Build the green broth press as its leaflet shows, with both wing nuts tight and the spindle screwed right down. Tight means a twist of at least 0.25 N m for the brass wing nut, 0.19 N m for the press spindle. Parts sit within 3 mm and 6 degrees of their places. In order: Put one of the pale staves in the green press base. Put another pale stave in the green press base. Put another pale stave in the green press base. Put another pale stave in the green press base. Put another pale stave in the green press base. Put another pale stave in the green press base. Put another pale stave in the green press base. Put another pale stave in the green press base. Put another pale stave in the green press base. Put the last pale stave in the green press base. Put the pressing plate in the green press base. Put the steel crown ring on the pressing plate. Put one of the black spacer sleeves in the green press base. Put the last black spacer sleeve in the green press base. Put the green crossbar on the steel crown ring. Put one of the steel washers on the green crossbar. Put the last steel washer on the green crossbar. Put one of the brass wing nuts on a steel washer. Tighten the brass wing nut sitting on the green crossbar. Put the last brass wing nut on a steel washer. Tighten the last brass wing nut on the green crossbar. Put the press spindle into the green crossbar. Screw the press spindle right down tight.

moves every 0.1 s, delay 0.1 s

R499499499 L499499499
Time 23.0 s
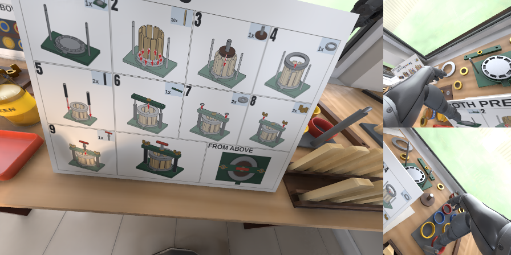C550 R576511314500600500469500595096t515488623i521606624m504606625r487607622l472604602e625500236 L461504318500600500531500405096t515512623i521394624m504394625r487393622l472396602e419495247 E480526

R499497498 L499497498
R500493497e501496501 L500493497e502499502
R500488496501500500500e503491500 L501487496501500500500e503496503
R500483496e503485499 L501483496e503492502
R500481497501500500500e503479498 L500481496e504488500
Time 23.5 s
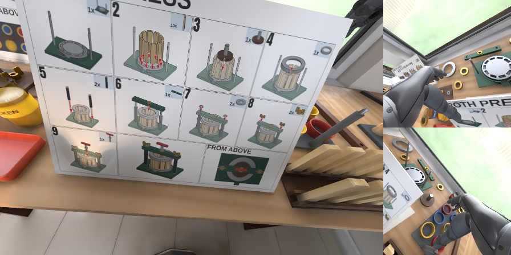C549 R575511315500600500469500595096t515488623i521606624m504606625r487607622l472604602e625501238 L460504319500600500531500405096t515512623i521394624m504394625r487393622l472396602e419497248 E480526

R500478498e502473497 L499478497e505484499
R500474498e502469496 L499474498501500500500e507480498
R500471497e500466496 L500471498e509478497
R500469498e499466496 L499470498e511477497
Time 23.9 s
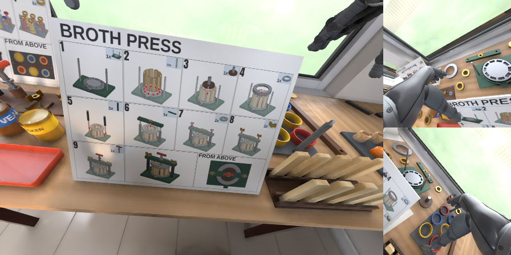C545 R572515323500600501468499595096t515488623i521606624m504606625r487607622l472604602e623502245 L457508326500600501532501405096t515512623i521394624m504394625r487393622l472396602e419503254 E480526

R499473499501500500500e500468496 L499473499e510478497
R499477499e501470496 L499477499e508479496
R499477499e501471496 L500478499e507479495
R499476499e500471497 L500477499e508478495
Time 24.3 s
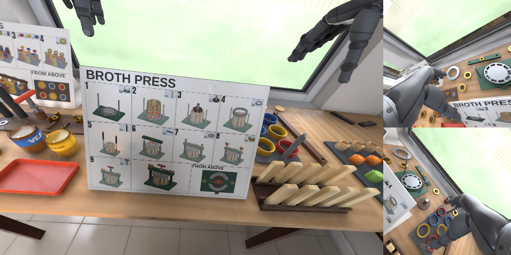C541 R569519332500600501467499594096t515488623i521606624m504606625r487607622l472604602e620504252 L454512334500600501533501406096t515512623i521394624m504394625r487393622l472396602e419508260 E480526

R499477499e501472497 L499478499e508479495
R499477499e501472497 L499477499e508479496
R499476499e500470496 L499476499e509478496
R499476499e500470496 L499476499e509478495
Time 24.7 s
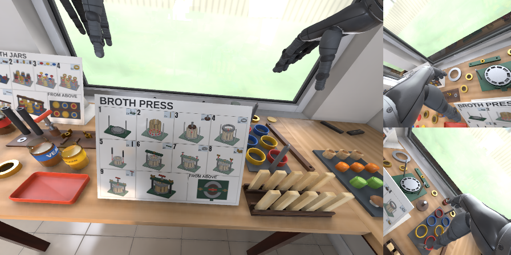C538 R566523340500600501467499594096t515488623i521606624m504606625r487607622l472604602e618505259 L451516341500600501533501406096t515512623i521394624m504394625r487393622l472396602e420512266 E480526

R500476498e499471497 L499477498e509478495
R499476499e499473497 L499477499e509478496
R499477499e499474498 L499478499e509479496
R499479499e500475498 L499479499e509480497
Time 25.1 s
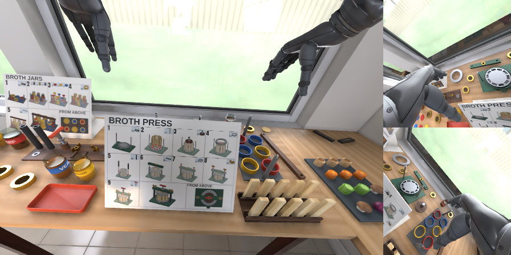C535 R563526347500600501466499594096t515488623i521606624m504606625r487607622l472604602e615505265 L448519348500600501534501406096t515512623i521394624m504394625r487393622l472396602e420515270 E480526

R499478499500500500500e500475498 L499479499e508480497
R499477499e500474498 L499478499e509479496
R499478499e499474499 L499478499e509478496
R499478499e500475499 L499479499500500500500e509479497
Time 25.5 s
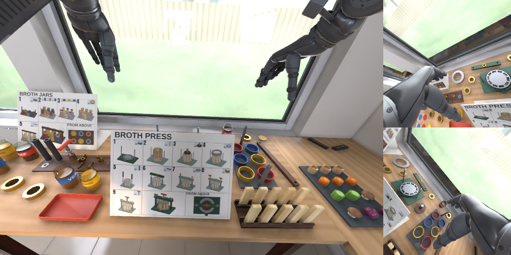C532 R561528353500600501466499594096t515488623i521606624m504606625r487607622l472604602e612506270 L445521354500600501534501406096t515512623i521394624m504394625r487393622l472396602e421517274 E480526

R499477499e499475499 L499478499e509478497
R499477500500500500500e499475499 L499478499e509479497
R499479499e499476499 L499479499e508479498
R499478499e500477499 L499478499e509480498
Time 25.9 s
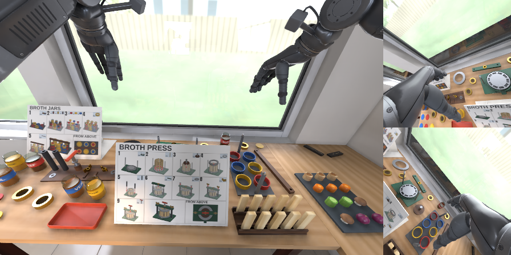C530 R559530358500600500466499594096t515488623i521606624m504606625r487607622l472604602e610506275 L444523359500600501534501406096t515512623i521394624m504394625r487393622l472396602e422519278 E480526

R499478499e500477499 L499478499500500500500e508479498
R499476499e499476500 L499477499e509478498
R499477499e499476500 L499478499e509478498
R499477499500500500500e499477500 L499478499e508479499
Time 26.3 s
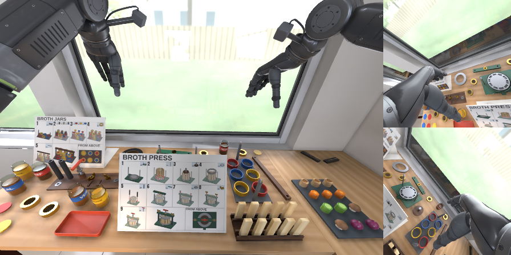C528 R557531363500600501466499594096t515488623i521606624m504606625r487607622l472604602e608506278 L442525363500600500534500406096t515512623i521394624m504394625r487393622l472396602e424521281 E480526

R499479499e500478501 L498479499e506480499
R499478499e501478501 L499479499e506480499
R499478500e500478501 L499478499500500500500e507479499
R499478499500500500500e500478501 L499479499e507480500
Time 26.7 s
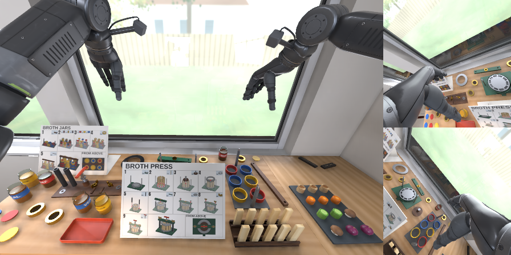C527 R556533366500600500466500594096t515488623i521606624m504606625r487607622l472604602e607507281 L441526366500600500534500406096t515512623i521394624m504394625r487393622l472396602e425522283 E480526

R499478499e500479501 L499479499e507480500
R499478499e501480501 L499479499e506481501
R499481499e502481501 L499481499e503484502
R499486499e503484501 L499486499e500488502
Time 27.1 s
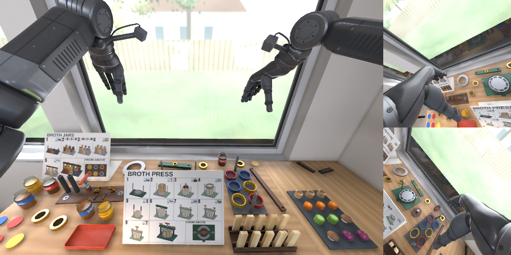C526 R555533368500600500466500594096t515488623i521606624m504606625r487607622l472604602e606508283 L440527369500600500534500406096t515512623i521394624m504394625r487393622l472396602e426524285 E480526

R499490498e502489501 L499491499e501493502
R499494498e501495501 L499494498e502497503
Re501500501
hold
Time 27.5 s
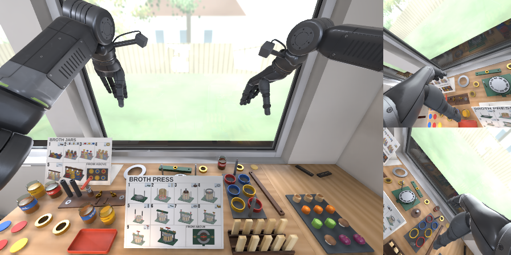C526 R555536368500600500466500594096t515488623i521606624m504606625r487607622l472604602e607510284 L440529369500600500534500406096t515512623i521394624m504394625r487393622l472396602e426527286 E480526

hold
L499498498
hold
hold
B501499495
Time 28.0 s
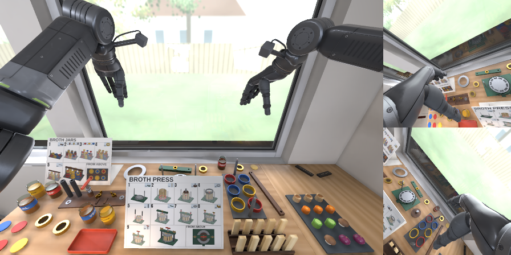C526 R555536368500600500466500594096t515488623i521606624m504606625r487607622l472604602e606510284 L440529369500600500534500406096t515512623i521394624m504394625r487393622l472396602e426527286 E480526

B502498485
R500498499 B504496474
B506494464
B507492454
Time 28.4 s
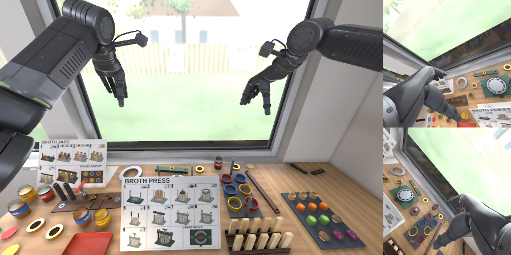C526 R555535369500600500466500594096t515488623i521606624m504606625r487607622l472604602e608510284 L440529369500600500534500406096t515512623i521394624m504394625r487393622l472396602e428527289 E480526

B508490446
B509489439
B510489432
B511488426
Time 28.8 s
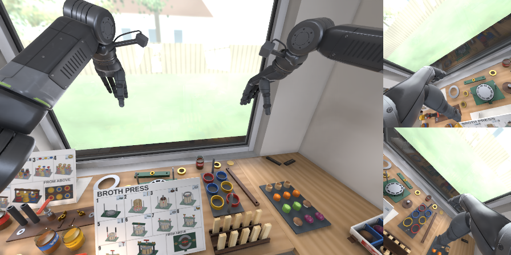C526 R555536369500600500466500594096t515488623i521606624m504606625r487607622l472604602e608510282 L440529369500600500534500406096t515512623i521394624m504394625r487393622l472396602e428527289 E480526

B511486423
B512485420
B512486420
B512486419
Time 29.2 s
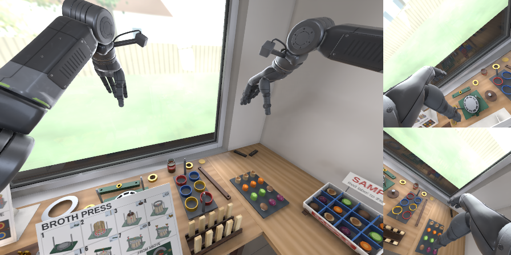C526 R555535368500600500466500594096t515488623i521606624m504606625r487607622l472604602e609510282 L440529369500600500534500406096t515512623i521394624m504394625r487393622l472396602e428527290 E480526

B511486421
B511487426
B510489432
B509490437
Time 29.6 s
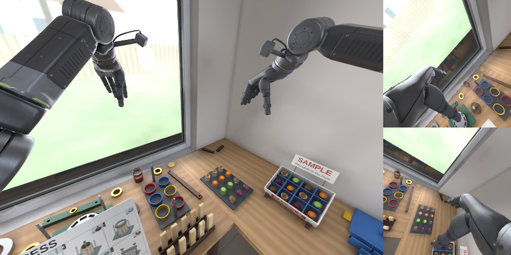C526 R555535368500600500466500594096t515488623i521606624m504606625r487607622l472604602e608510282 L440529369500600500534500406096t515512623i521394624m504394625r487393622l472396602e427527289 E480526

B508491445
B507492453
B506493463
B505495472
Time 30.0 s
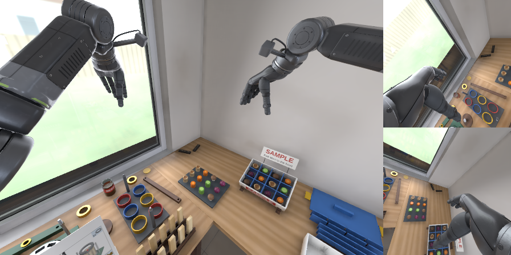C526 R555535368500600500466500594096t515488623i521606624m504606625r487607622l472604602e607510283 L439529369500600500534500406096t515512623i521394624m504394625r487393622l472396602e426527287 E480526

B503497483
hold
L498499497500500499500
hold
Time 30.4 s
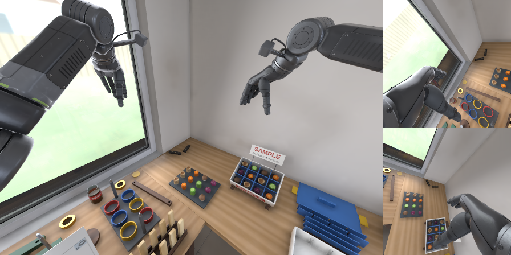C526 R555535368500600500466500594096t515488623i521606624m504606625r487607622l472604602e606510284 L439529369500600500534500406096t515512623i521394624m504394625r487393622l472396602e425527286 E480526

hold
hold
hold
E510505
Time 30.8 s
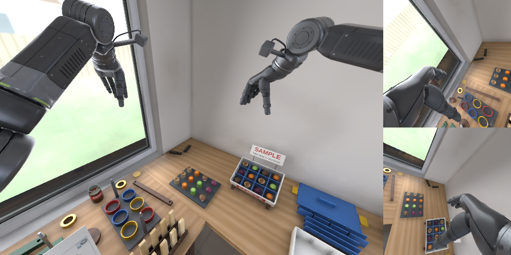C526 R555535368500600500466500594096t515488623i521606624m504606625r487607622l472604602e606510284 L440529369500600500534500406096t515512623i521394624m504394625r487393622l472396602e426527287 E480526

E534516
E567531
E599546
E620557
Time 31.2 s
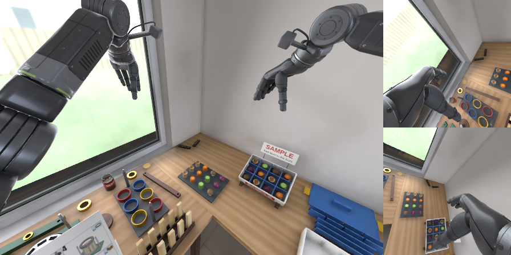C530 R577534358500600500482500598096t515488623i521606624m504606625r487607622l472604602e614508266 L464527378500600500518500402096t515512623i521394624m504394625r487393622l472396602e437526298 E490530

E627560
E616555
E590542
R498498499 E555526
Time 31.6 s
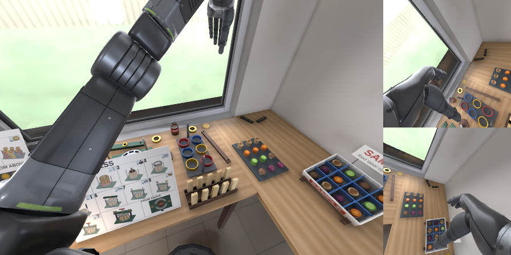C544 R631529305500600500533500595096t515488623i521606624m504606625r487607622l472604602e618503207 L542523378500600500467500406096t515512623i521394624m504394625r487393622l472396602e479521323 E519544

hold
hold
hold
hold
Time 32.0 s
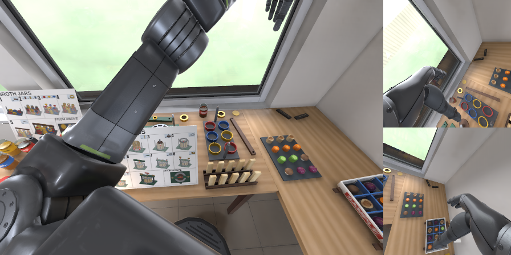C548 R640527288500600500545500589096t515488623i521606624m504606625r487607622l472604602e613502192 L562521372500600500455500411096t515512623i521394624m504394625r487393622l472396602e492520325 E527548

hold
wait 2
Le496495499
Le492490499
Le491487499
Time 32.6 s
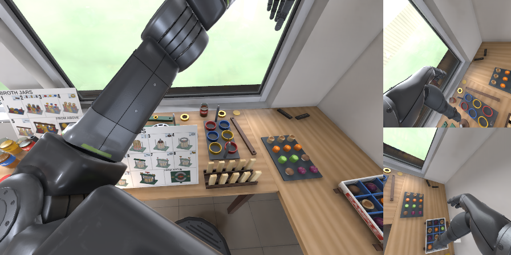C548 R640527288500600500545500589096t515488623i521606624m504606625r487607622l472604602e613502192 L562521372500600500455500411096t515512623i521394624m504394625r487393622l472396602e490518325 E527548

Le492486498
Le492486496
Le493486495
Le494486495
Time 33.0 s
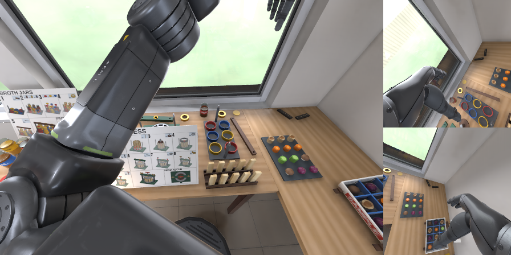C548 R640528287500600500545500589096t515488623i521606624m504606625r487607622l472604602e613502192 L562521372500600500455500411096t515512623i521394624m504394625r487393622l472396602e487512324 E527548

Le494486494
Le495486493
Le496486492
Le497487491
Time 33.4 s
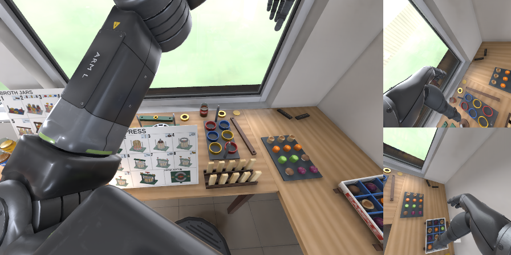C548 R640528288500600500545500589096t515488623i521606624m504606625r487607622l472604602e613502192 L562522372500600500455500411096t515512623i521394624m504394625r487393622l472396602e484507322 E527548

Le498489492
hold
hold
hold
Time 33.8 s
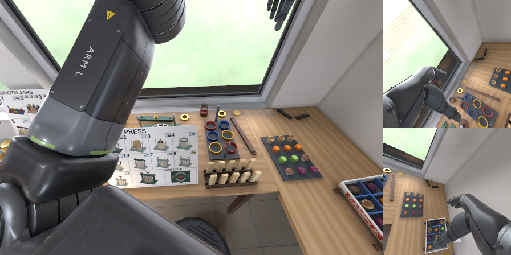C548 R640528288500600500545500589096t515488623i521606624m504606625r487607622l472604602e613502192 L562521372500600500455500411096t515512623i521394624m504394625r487393622l472396602e484504320 E527548

hold
Lr500502500
Li501500500m501500500r500520501l501508504
Li502500500r501551487l503537506
Li502500500m502500500r502561457l507561486
Lr502540448l506552460
